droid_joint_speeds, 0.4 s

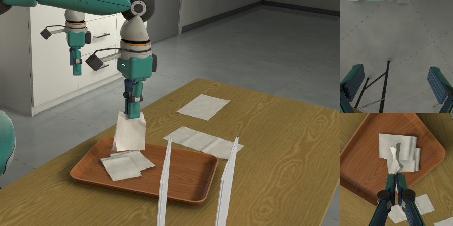R joints 12 20 75 -20 82 -25, 488 -388 878, 0 0 -100, -26 96 0, 2. L joints -17 17 112 -22 59 30, 420 150 800, 0 0 -100, 0 100 0, 96. Torso joints 328. Camera 267 -1329 1280, 29 88 -38, 96 -28 7

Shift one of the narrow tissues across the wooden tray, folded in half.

[0.00, 0.00, 0.01, 0.00, 0.00, 0.00, 0.95, 0.00, 0.00, 0.00, 0.00, 0.00, 0.00, 0.00, 0.000]
